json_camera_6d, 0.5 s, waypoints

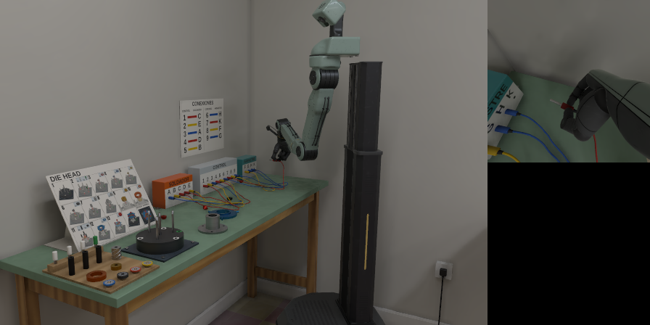R 198 -5 2749, -41 90 14, 61 16 78, 0, tips 22 41 128, 25 67 131, 8 53 76, -13 51 67. Base. Camera 586, 0 -98 -18
{"arm": {"position": [0.198, -0.005, 2.749], "rotation": [-0.677, -0.405, 0.615, 0.612, 0.155, 0.775], "gripper": 0.000, "thumb": [0.022, 0.041, 0.128], "index": [0.025, 0.067, 0.131], "middle": [0.008, 0.053, 0.076], "ring": [-0.013, 0.051, 0.067]}, "base": [0.000, 0.000, 0.000]}

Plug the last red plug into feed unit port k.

{"arm": {"position": [0.134, 0.049, 2.803], "rotation": [-0.787, -0.377, 0.488, 0.449, 0.192, 0.873], "gripper": 0.000, "thumb": [0.024, 0.049, 0.124], "index": [0.026, 0.059, 0.127], "middle": [0.008, 0.053, 0.076], "ring": [-0.013, 0.051, 0.067]}, "base": [0.000, 0.000, 0.000]}
